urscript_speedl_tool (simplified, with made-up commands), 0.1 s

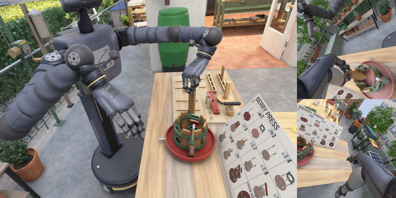R -105 360 376, 0 100 0, 81 0 -58, 96, tips 15 -12 123, 21 106 124, 4 106 125, -13 107 122, -28 104 102. L 146 419 606, 9 99 -15, 87 0 50, 5, tips 15 -37 125, 25 -56 126, 6 -58 125, -10 -43 56, -22 -41 51. Base. Camera 745, -6 59 80, 100 10 0

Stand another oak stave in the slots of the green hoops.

right: speedl(in_tool([0.000, 0.000, 0.000, 0.00, 0.00, 0.00]), a=5)
right: rq_move(0)
right: set_thumb([0.000, 0.000, 0.000])
right: set_index([0.000, 0.000, 0.000])
right: set_middle([0.000, 0.000, 0.000])
right: set_ring([0.000, 0.000, 0.000])
right: set_little([0.000, 0.000, 0.000])
left: speedl(in_tool([-0.022, -0.197, 0.075, 0.10, 0.03, 0.63]), a=5)
left: rq_move(255)
left: set_thumb([0.011, 0.001, 0.000])
left: set_index([-0.002, 0.013, -0.010])
left: set_middle([0.003, 0.008, -0.009])
left: set_ring([0.000, 0.000, 0.000])
left: set_little([0.000, 0.000, 0.000])
set_base([0.000, 0.000, 0.00])
